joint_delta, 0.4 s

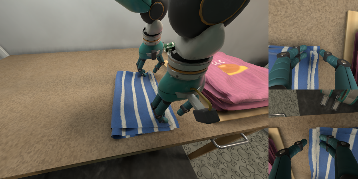R joints 96 31 -104 109 80 -69 -15, 352 -51 824, 7 -14 -99, -40 90 -15, 33, tips 0 -25 145, 12 24 147, -12 24 147. L joints 93 29 -102 75 -99 53 5, 562 41 826, 29 -3 -96, 37 -92 15, 33, tips 0 25 146, 12 -25 147, -12 -25 147. Torso joints 488. Base. Head 14 43. Camera 188 21 1051, 71 18 -68, 25 -97 0

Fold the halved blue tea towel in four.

R499510497506496501497499t500500500i500499499m500499500 L499494502490501499495499t500501500i500501499m500501499 B500500500
